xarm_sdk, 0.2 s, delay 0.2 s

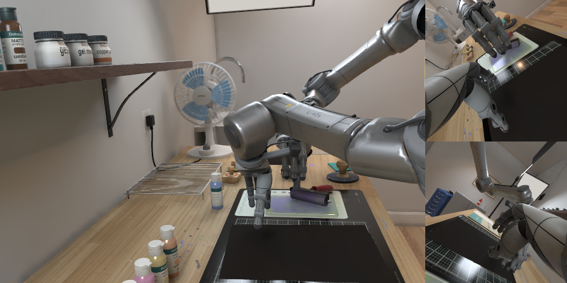R 449 125 119, -3 64 -77, -4 77 64, 45, tips 14 20 134, 25 82 135, 6 81 135, -11 82 131. L 527 205 68, 0 5 -100, -5 100 5, 104, tips 9 10 133, 25 -112 135, 6 -113 135, -11 -113 131. Camera 445 988 406, 22 -95 -21, -97 -21 -7
right.set_servo_cartesian([449.3, 125.0, 119.2, 140.2, -0.2, -177.2])
right.set_gripper_position(372)
right.move_thumb(13.5, 20.0, 134.5)
right.move_index(24.7, 81.7, 135.2)
right.move_middle(6.3, 81.5, 134.9)
right.move_ring(-11.2, 82.3, 131.3)
left.set_servo_cartesian([527.3, 204.9, 68.4, 177.0, 0.1, -177.0])
left.set_gripper_position(850)
left.move_thumb(8.8, 9.9, 133.1)
left.move_index(24.9, -112.5, 134.8)
left.move_middle(6.5, -112.6, 135.3)
left.move_ring(-11.4, -113.3, 131.3)

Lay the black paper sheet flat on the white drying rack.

right.set_servo_cartesian([449.4, 125.1, 119.1, 140.2, -0.2, -177.2])
right.set_gripper_position(374)
right.move_thumb(13.6, 19.7, 134.5)
right.move_index(24.7, 81.8, 135.7)
right.move_middle(6.3, 82.1, 134.8)
right.move_ring(-11.2, 82.9, 131.3)
left.set_servo_cartesian([522.3, 200.8, 63.7, 177.0, 0.1, -176.9])
